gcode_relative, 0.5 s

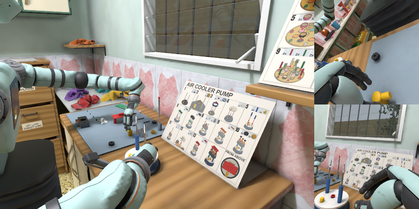R 379 -345 164, 13 74 -66, 90 19 39, 12, tips 13 27 104, 18 52 106, 4 52 105. L 511 85 58, 0 0 -100, 63 78 1, 34, tips 13 -16 104, 18 -63 106, 3 -63 106. Base. Camera 203 -765 464, 45 83 -32, 88 -48 -1

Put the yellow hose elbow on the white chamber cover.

T1 G91 G1 X0.0 Y0.0 Z0.0 A0.0 B0.0 C0.0 S11.9
T2 G91 G1 X-0.5 Y0.1 Z-20.4 A0.0 B0.1 C0.5 S34.6
